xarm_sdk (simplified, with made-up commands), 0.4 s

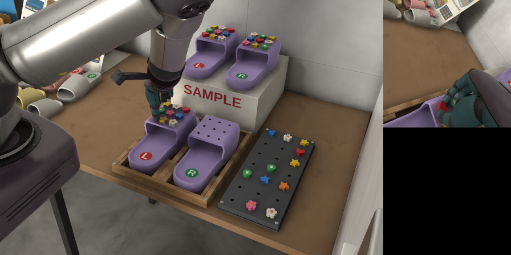R 465 -41 85, 2 3 -100, 74 67 3, 6, tips 16 32 125, 15 62 126, 6 44 68, -9 41 61, -21 40 55. Base. Camera -233 -516 656, 71 37 -59, 46 -89 0
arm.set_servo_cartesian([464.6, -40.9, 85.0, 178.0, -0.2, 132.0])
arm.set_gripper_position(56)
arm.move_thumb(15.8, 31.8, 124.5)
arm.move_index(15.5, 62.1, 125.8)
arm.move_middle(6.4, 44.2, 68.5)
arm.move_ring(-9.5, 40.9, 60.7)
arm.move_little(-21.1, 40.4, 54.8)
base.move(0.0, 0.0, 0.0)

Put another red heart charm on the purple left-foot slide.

arm.set_gripper_position(73)
arm.move_thumb(15.7, 29.6, 124.5)
arm.move_index(15.4, 64.1, 125.8)
arm.move_middle(6.3, 44.1, 69.1)
arm.move_ring(-9.6, 41.0, 60.6)
arm.move_little(-20.8, 40.4, 54.7)
base.move(0.1, 0.2, 0.0)
